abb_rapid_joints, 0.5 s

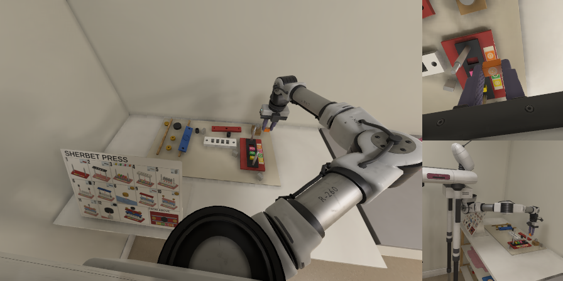R joints 61 102 -101 83 -77 80 19, 790 -203 950, 1 0 -100, 1 -100 0, 26. Torso joints 675. Base. Head 7 50. Camera 246 9 1462, 64 8 -77, 12 -99 0
MoveAbsJ [61.1,102.2,-101.2,83.4,-76.7,80.2,19.3], vmax, fine, tool0;
g_MoveTo 26.0;
Set_torso [674.6];
Set_base [0.0,0.0,0.0];
Set_head [7.0,49.9];

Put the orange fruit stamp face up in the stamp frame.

MoveAbsJ [60.8,99.6,-104.8,93.6,-81.2,74.5,29.8], vmax, fine, tool0;
g_MoveTo 0.0;
Set_base [-0.2,0.2,0.0];
